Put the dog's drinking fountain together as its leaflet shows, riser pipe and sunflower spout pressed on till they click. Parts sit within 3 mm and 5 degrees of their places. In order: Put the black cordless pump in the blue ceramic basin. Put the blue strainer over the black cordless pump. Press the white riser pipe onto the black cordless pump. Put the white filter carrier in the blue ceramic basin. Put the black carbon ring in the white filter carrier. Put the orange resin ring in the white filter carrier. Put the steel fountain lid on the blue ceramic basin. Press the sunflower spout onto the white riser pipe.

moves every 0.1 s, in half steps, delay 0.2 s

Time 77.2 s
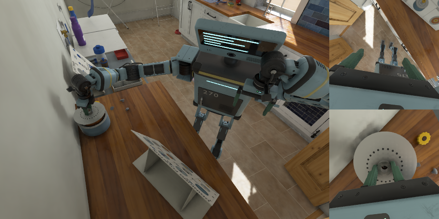C547 R387686419483599502507499600037e449651471 L590633374500600500411500545110e660602355

R500510500
R500508500
R500508502
R500510502
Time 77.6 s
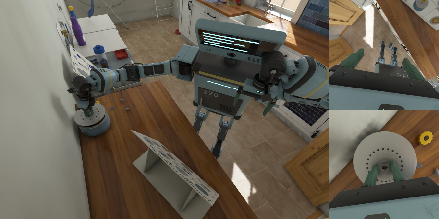C547 R387688419483599502507499600037e449652471 L590633374500600500411500545110e660602355

R500510500
R500510500
R500510500
R500510500
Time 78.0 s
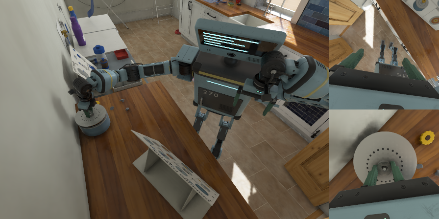C547 R387691419483599502507499600037e449653472 L590633374500600500411500545110e660602355

R500510500
R500510500
R500510500
R500514500
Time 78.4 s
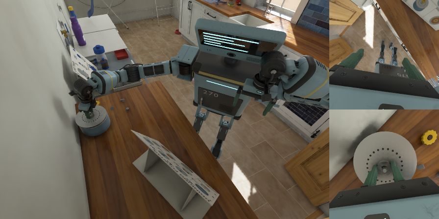C547 R387693419483598502507499600037e449654472 L590633374500600500411500545110e660602355

R500516500
R500500498
hold
hold
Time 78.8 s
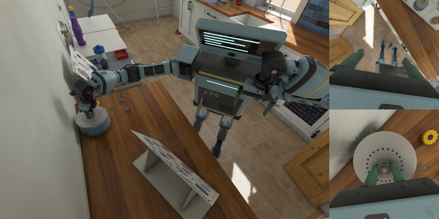C547 R387693419482598502508499600037e449655473 L590633374500600500411500545110e660602355

hold
R500502500500500500500
hold
R502500500502500498500
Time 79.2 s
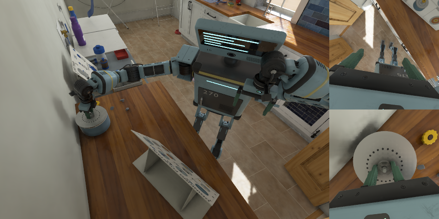C547 R387693419483599502507499600037e449654472 L590633374500600500411500545110e660602355

R502498500501500494500
R502498500
R502496500500500498500
R502500500
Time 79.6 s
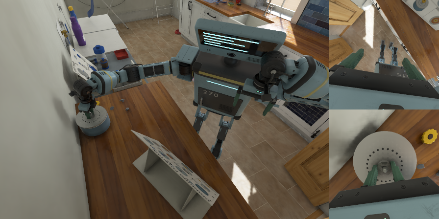C547 R387693419485599503508499600037e449654471 L590633374500600500411500545110e660602355

R500504500
R500510500
R500510500
R500512500
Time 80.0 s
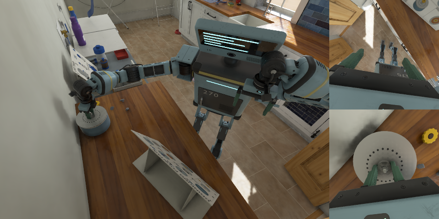C547 R388694419486599502507499600037e449654471 L590633374500600500411500545110e660602355

hold
R500500500
hold
hold
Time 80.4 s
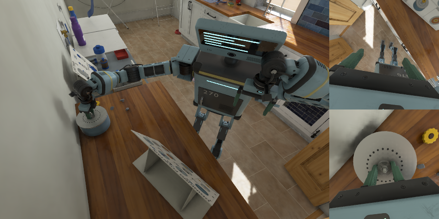C547 R388694419485599502507499600037e450654471 L590633374500600500411500545110e660602355

hold
R500500500
hold
R500500500500500500518
hold
